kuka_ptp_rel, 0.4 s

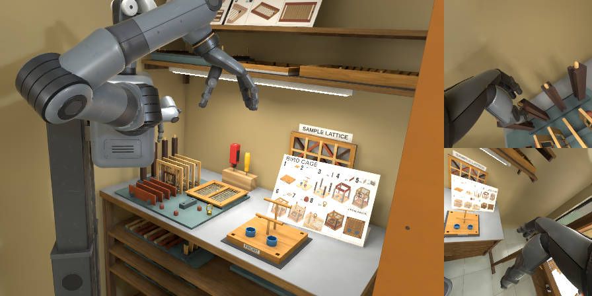R joints 98 139 -52 139 -58 82 -149, 301 -241 1441, 0 0 -100, 100 0 0, 96, tips 17 -13 122, 29 106 123, 6 107 125, -18 107 121. L joints -36 48 35 100 22 -99 102, 163 737 1079, 0 0 -100, 64 -77 0, 38, tips 17 -19 123, 26 -74 125, 6 -74 125, -13 -40 66. Torso joints 857. Camera 94 -1093 1588, 22 93 -29, 98 -21 6

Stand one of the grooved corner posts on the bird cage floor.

R: PTP_REL {A1 0.04, A2 0.10, A3 -0.07, A4 0.02, A5 0.02, A6 -0.02, A7 -0.08}
L: PTP_REL {A1 1.11, A2 -1.39, A3 -3.03, A4 -2.68, A5 -1.91, A6 3.24, A7 1.14}
L: GRIP(38.1)
